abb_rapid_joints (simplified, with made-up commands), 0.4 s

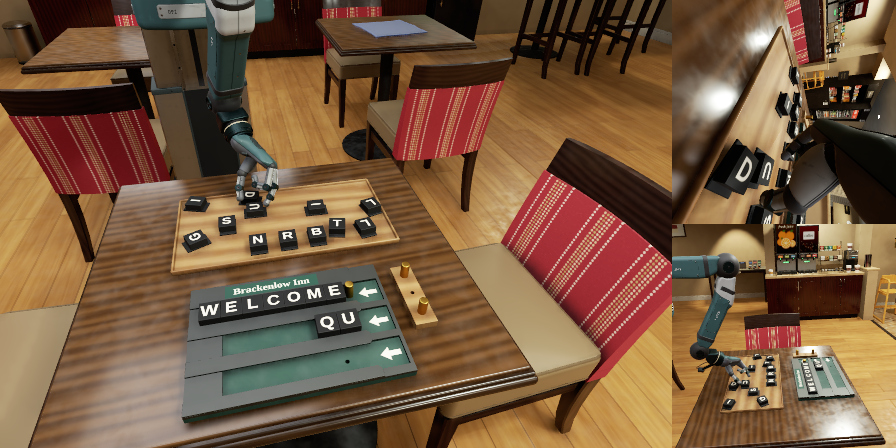R joints -14 83 129 -83 -54, 408 68 802, 52 -37 -77, 58 81 0, 32, tips 15 14 125, 15 79 125, 6 44 74. Torso joints 805. Camera 1182 -1 1328, -74 25 -62, 32 95 1
MoveAbsJ [-14.0,82.7,128.6,-83.4,-54.1], v10, fine, tool0;
g_MoveTo 32.3;
Set_thumb [15.3,14.0,124.6];
Set_index [15.1,78.9,125.5];
Set_middle [6.4,43.6,73.8];
Set_torso [804.7];

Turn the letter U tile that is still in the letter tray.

MoveAbsJ [-14.0,85.1,126.0,-82.9,-53.9], v40, fine, tool0;
g_MoveTo 25.3;
Set_thumb [15.3,18.0,124.6];
Set_index [15.1,74.9,125.5];
Set_middle [6.4,43.6,73.9];
